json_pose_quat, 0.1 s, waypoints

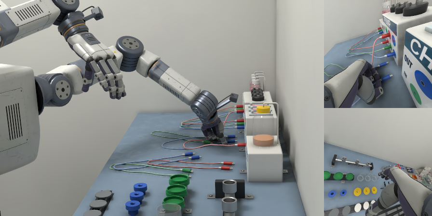R 444 76 345, 0 0 -100, 100 0 0, 96, tips 15 -12 123, 21 106 124, 4 106 125, -13 107 122, -28 104 102. L 335 757 -2, 25 25 -94, 69 -73 -1, 0, tips 18 -36 106, 19 -51 108, 6 -44 72, -10 -40 64, -21 -39 58. Base. Camera 1346 -791 614, -62 74 -25, 77 63 -5
{"right": {"position": [0.444, 0.076, 0.345], "rotation": [0.000, -0.707, -0.707, 0.000], "gripper": 0.096, "thumb": [0.015, -0.012, 0.123], "index": [0.021, 0.106, 0.124], "middle": [0.004, 0.106, 0.125], "ring": [-0.013, 0.107, 0.122], "little": [-0.028, 0.104, 0.102]}, "left": {"position": [0.335, 0.757, -0.002], "rotation": [0.069, -0.915, -0.362, -0.166], "gripper": 0.000, "thumb": [0.018, -0.036, 0.106], "index": [0.019, -0.051, 0.108], "middle": [0.006, -0.044, 0.072], "ring": [-0.010, -0.040, 0.064], "little": [-0.021, -0.039, 0.058]}, "base": [0.000, 0.000, 0.000]}

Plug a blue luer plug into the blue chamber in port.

{"right": {"position": [0.445, 0.077, 0.345]}, "left": {"position": [0.337, 0.758, -0.004], "rotation": [0.069, -0.915, -0.361, -0.169], "thumb": [0.019, -0.043, 0.103], "index": [0.020, -0.046, 0.104], "middle": [0.006, -0.044, 0.071], "ring": [-0.010, -0.040, 0.063], "little": [-0.020, -0.039, 0.057]}, "base": [0.000, 0.000, -0.001]}
